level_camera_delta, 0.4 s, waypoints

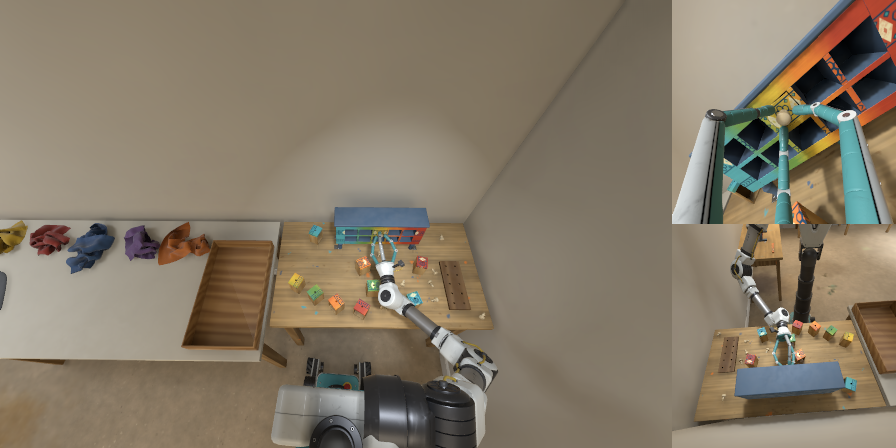R 201 1056 621, -4 2 100, 30 95 -1, 31, tips 0 -22 199, 19 11 199, -20 11 199. Base. Camera 2041, 0 84 55, 100 0 0

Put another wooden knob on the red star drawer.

R500499495500500501503t500499501i501500500m499500501 B500500500
